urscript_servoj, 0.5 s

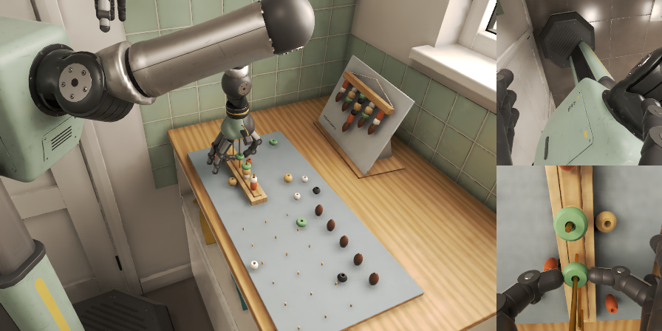R joints -36 117 16 128 -59 3 7, 381 -388 71, 0 -1 -100, -69 72 -1, 22, tips 0 -24 130, 23 78 145, 0 16 131, -23 79 145. L joints 162 -12 -95 82 -65 85 -127, 227 -169 481, -22 3 -98, -82 -55 17, 126, tips 0 76 145, 23 -74 147, 0 -74 147, -23 -74 147. Torso joints 754. Camera -411 -705 728, 73 27 -63, 35 -94 1
servoj([-0.6289, 2.0452, 0.2791, 2.2309, -1.0326, 0.0558, 0.1276]) # right
rq_move(211) # right
set_thumb([0.000, -0.024, 0.130]) # right
set_index([0.023, 0.078, 0.145]) # right
set_middle([0.000, 0.016, 0.131]) # right
set_ring([-0.023, 0.079, 0.145]) # right
servoj([2.8246, -0.2019, -1.6572, 1.4283, -1.1377, 1.4765, -2.2099]) # left
rq_move(0) # left
set_thumb([0.000, 0.076, 0.145]) # left
set_index([0.023, -0.074, 0.147]) # left
set_middle([0.000, -0.074, 0.147]) # left
set_ring([-0.023, -0.074, 0.147]) # left
set_torso([0.754])

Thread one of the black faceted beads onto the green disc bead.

rq_move(0) # right
set_thumb([0.000, -0.074, 0.145]) # right
set_index([0.023, 0.102, 0.131]) # right
set_middle([0.000, 0.073, 0.147]) # right
set_ring([-0.023, 0.103, 0.129]) # right
